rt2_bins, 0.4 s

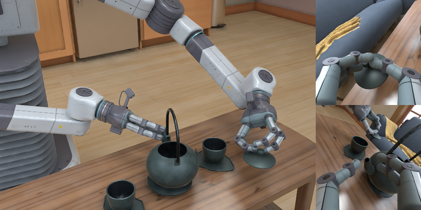R 535 417 546, 62 74 -24, 73 -45 51, 30, tips 0 -24 145, 12 24 147, -12 24 147. L 712 602 550, 78 -52 -34, -62 -67 -41, 1, tips 0 10 130, 12 1 127, -12 -16 132. Camera 1283 122 1055, -82 32 -47, 37 93 -2

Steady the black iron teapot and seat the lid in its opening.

0 130 130 127 128 128 128 224 128 133 128 128 123 128 128 123 128 109 105 140 128 128 74 255 128 128 128 128 128 128 128 128 128
